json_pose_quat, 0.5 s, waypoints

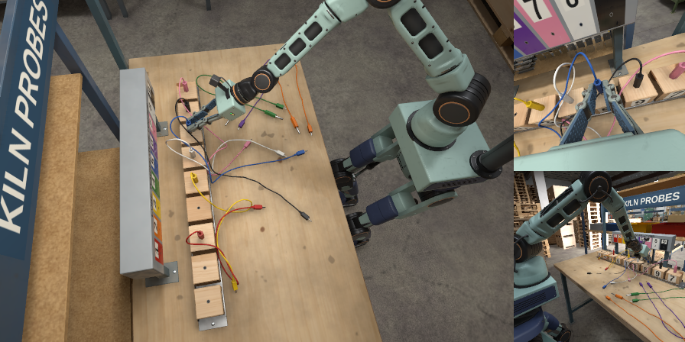R 735 -163 126, 78 1 -62, 1 -100 0, 16. Base. Camera 664 421 1008, -10 -40 -91, -99 16 4
{"arm": {"position": [0.735, -0.163, 0.126], "rotation": [0.002, -0.900, -0.003, -0.436], "gripper": 0.016}, "base": [0.000, 0.000, 0.000]}

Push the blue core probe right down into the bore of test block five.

{"arm": {"position": [0.739, -0.163, 0.090], "rotation": [0.001, -0.901, -0.003, -0.435], "gripper": 0.000}}
